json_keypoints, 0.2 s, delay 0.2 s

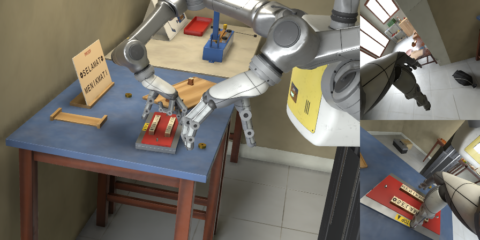R 441 -319 63, -1 -2 -100, -96 29 0, 99, tips 9 -7 134, 26 105 137, 7 110 135, -11 43 71. L 445 399 333, 0 0 -100, -100 0 0, 104, tips 9 10 133, 25 -112 135, 6 -113 135, -11 -113 131. Base. Camera 723 1407 815, -18 -90 -40, -98 15 9
{"right": {"points": [442.6, -316.3, 182.8, 498.3, -336.0, 62.7, 384.6, -302.2, 63.0], "thumb": [9.2, -7.0, 134.0], "index": [25.7, 105.4, 136.9], "middle": [6.7, 110.1, 135.3], "ring": [-11.0, 43.3, 71.1]}, "left": {"points": [445.8, 399.4, 452.8, 383.6, 399.3, 333.0, 507.3, 399.4, 332.6], "thumb": [8.8, 10.0, 133.1], "index": [24.9, -112.5, 134.8], "middle": [6.5, -112.6, 135.3], "ring": [-11.3, -113.2, 131.3]}, "base": [0.0, 0.0, 0.000]}

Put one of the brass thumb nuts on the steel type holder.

{"right": {"points": [442.9, -316.4, 196.7, 498.4, -336.1, 76.4, 384.6, -302.3, 77.0], "thumb": [9.1, -7.1, 134.1], "index": [26.0, 109.2, 135.7], "middle": [6.7, 109.4, 135.4], "ring": [-11.0, 43.3, 71.4]}, "left": {"points": [445.7, 399.6, 452.9, 383.5, 399.4, 333.1, 507.2, 399.5, 332.7]}, "base": [0.0, 0.1, 0.000]}
